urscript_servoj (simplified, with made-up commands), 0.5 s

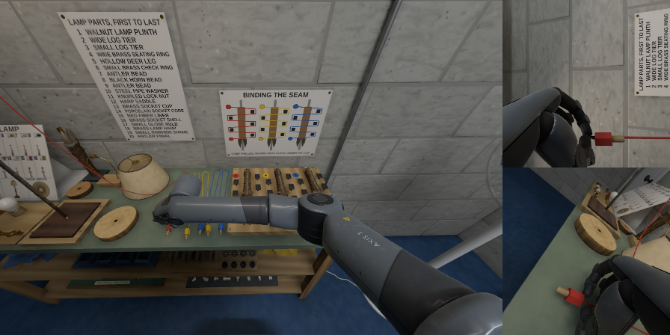R joints 70 3 -77 76 59 -48 9, 476 287 739, 6 0 -100, 19 98 1, 4, tips 17 32 107, 25 61 109, 6 44 75, -13 40 67. L joints 55 93 11 87 67 -69 -35, 502 578 1431, 69 61 -39, -72 49 -49, 0, tips 17 -38 108, 24 -51 109, 6 -44 69, -13 -41 62. Torso joints 522. Base. Head 0 40. Camera 135 0 1286, 77 0 -64, 0 -100 0
right: servoj([1.2223, 0.0491, -1.3397, 1.3252, 1.0279, -0.8418, 0.1579])
right: rq_move(245)
right: set_thumb([0.017, 0.032, 0.107])
right: set_index([0.025, 0.061, 0.109])
right: set_middle([0.006, 0.044, 0.075])
right: set_ring([-0.013, 0.040, 0.067])
left: servoj([0.9665, 1.6295, 0.1870, 1.5162, 1.1758, -1.1983, -0.6159])
left: rq_move(255)
left: set_thumb([0.017, -0.038, 0.108])
left: set_index([0.024, -0.051, 0.109])
left: set_middle([0.006, -0.044, 0.069])
left: set_ring([-0.013, -0.041, 0.062])
set_torso([0.522])
set_base([0.000, 0.000, 0.0000])
set_head([-0.0015, 0.6968])

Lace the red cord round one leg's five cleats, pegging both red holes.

right: servoj([1.2234, 0.0480, -1.3406, 1.3251, 1.0273, -0.8461, 0.1599])
right: rq_move(255)
right: set_thumb([0.017, 0.037, 0.108])
right: set_index([0.025, 0.054, 0.109])
right: set_ring([-0.013, 0.040, 0.068])
left: servoj([0.9695, 1.6303, 0.1834, 1.5148, 1.1766, -1.1977, -0.6162])
left: set_thumb([0.018, -0.041, 0.107])
left: set_index([0.024, -0.048, 0.108])
left: set_ring([-0.013, -0.041, 0.061])
set_base([0.000, 0.000, -0.0001])
